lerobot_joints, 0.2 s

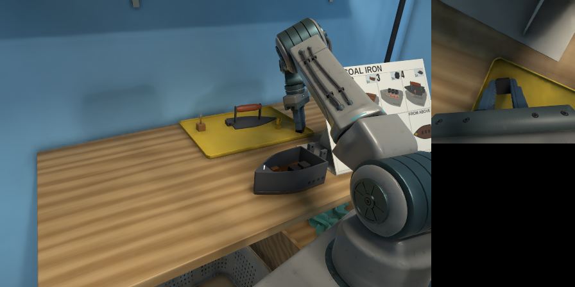R joints 21 61 -34 60 17 74 118, 535 -414 30, -27 -6 -96, -25 97 1, 24. Torso joints 468. Base. Camera -49 436 467, 70 -55 -46, -62 -79 0
{"j1.pos": 21.1, "j2.pos": 61.4, "j3.pos": -33.9, "j4.pos": 60.3, "j5.pos": 16.8, "j6.pos": 74.0, "j7.pos": 117.7, "grip.pos": 22, "t1.pos": 468.4, "forward.pos": 0.0, "left.pos": 0.0, "turn_left.pos": 0.0}

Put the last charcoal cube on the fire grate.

{"j1.pos": 21.0, "j2.pos": 60.8, "j3.pos": -34.1, "j4.pos": 60.2, "j5.pos": 16.6, "j6.pos": 74.6, "j7.pos": 117.6, "grip.pos": 0, "t1.pos": 468.5, "forward.pos": 0.0, "left.pos": 0.0, "turn_left.pos": 0.0}
